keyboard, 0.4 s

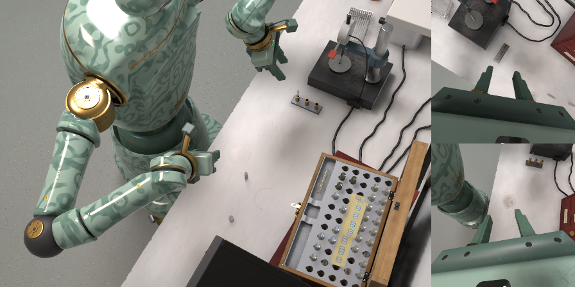R -137 1119 539, 27 77 57, 96 -21 -18, 48. L 62 1107 773, 41 91 -4, -16 3 -99, 42. Camera 1301, -9 89 45, 100 10 0

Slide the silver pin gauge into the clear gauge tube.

R> d25 f54 s7 i9 e13 j1 x11 L> d11 f45 w8 k2 q4 l6 x11
